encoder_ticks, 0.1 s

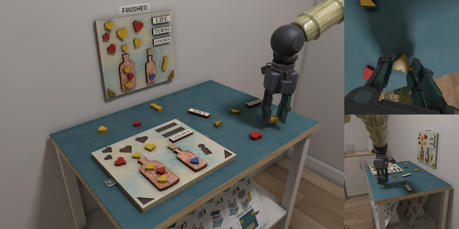R joints 143 50 43 138 -69 -66 -66, 490 -194 46, 0 1 -100, -69 -73 0, 34. Torso joints 461. Base. Camera 157 582 477, 63 -62 -47, -71 -70 -2
3674,2613,2539,3616,1263,1294,1292,34,461,0,0,2048

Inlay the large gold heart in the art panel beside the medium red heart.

3676,2575,2555,3594,1295,1303,1377,29,463,0,0,2048
